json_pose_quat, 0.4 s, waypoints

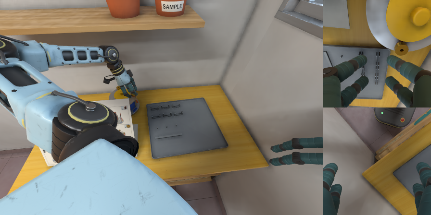R 402 -99 1161, 0 0 -100, -29 96 0, 112, tips 19 -66 131, 19 66 131, -19 66 131, -19 -66 131. L 310 543 999, 23 -15 -96, 49 87 -2, 28, tips 18 22 131, 19 -22 131, -19 -21 131, -19 21 131. Base. Head 49 50. Camera 102 60 1467, 42 49 -77, 76 -65 0
{"right": {"position": [0.402, -0.099, 1.161], "rotation": [0.001, 0.149, -0.989, 0.001], "gripper": 0.112, "thumb": [0.019, -0.066, 0.131], "index": [0.019, 0.066, 0.131], "middle": [-0.019, 0.066, 0.131], "ring": [-0.019, -0.066, 0.131]}, "left": {"position": [0.310, 0.543, 0.999], "rotation": [0.133, 0.252, 0.958, -0.043], "gripper": 0.028, "thumb": [0.018, 0.022, 0.131], "index": [0.019, -0.022, 0.131], "middle": [-0.019, -0.021, 0.131], "ring": [-0.019, 0.021, 0.131]}, "base": [0.000, 0.000, 0.000], "head": [0.863, 0.871]}

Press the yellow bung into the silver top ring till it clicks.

{"right": {"position": [0.402, -0.098, 1.161]}, "left": {"position": [0.319, 0.485, 1.003], "rotation": [0.134, 0.252, 0.957, -0.048], "thumb": [0.018, 0.021, 0.132]}, "head": [0.860, 0.870]}
